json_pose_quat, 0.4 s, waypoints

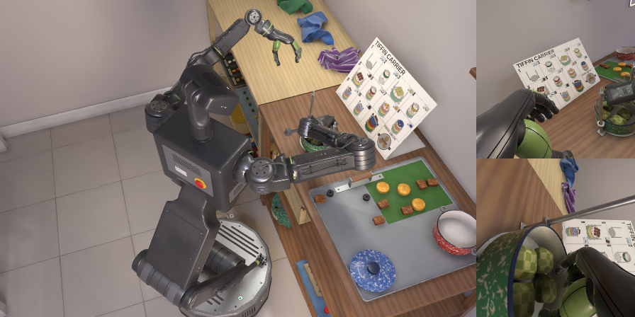R 520 -231 864, 28 -45 -85, 91 40 9, 38, tips 15 10 125, 15 83 125, 6 43 74, -10 40 66, -21 39 59. L 607 40 1067, -23 -39 -89, -60 78 -19, 60, tips 15 -9 125, 21 -85 125, 4 -84 125, -12 -85 122, -27 -87 109. Base. Camera -630 -669 2286, 47 38 -80, 59 -81 -4
{"right": {"position": [0.520, -0.231, 0.864], "rotation": [0.253, 0.538, 0.796, -0.112], "gripper": 0.038, "thumb": [0.015, 0.010, 0.125], "index": [0.015, 0.083, 0.125], "middle": [0.006, 0.043, 0.074], "ring": [-0.010, 0.040, 0.066], "little": [-0.021, 0.039, 0.059]}, "left": {"position": [0.607, 0.040, 1.067], "rotation": [0.176, 0.293, -0.927, 0.157], "gripper": 0.060, "thumb": [0.015, -0.009, 0.125], "index": [0.021, -0.085, 0.125], "middle": [0.004, -0.084, 0.125], "ring": [-0.012, -0.085, 0.122], "little": [-0.027, -0.087, 0.109]}, "base": [0.000, 0.000, 0.000]}

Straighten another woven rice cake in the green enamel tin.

{"right": {"position": [0.520, -0.231, 0.854], "rotation": [0.256, 0.539, 0.795, -0.109], "thumb": [0.015, 0.010, 0.124], "middle": [0.006, 0.044, 0.074], "ring": [-0.010, 0.040, 0.065]}, "left": {"position": [0.606, 0.039, 1.067], "thumb": [0.015, -0.009, 0.124], "middle": [0.004, -0.085, 0.125], "ring": [-0.012, -0.086, 0.122], "little": [-0.027, -0.086, 0.109]}}
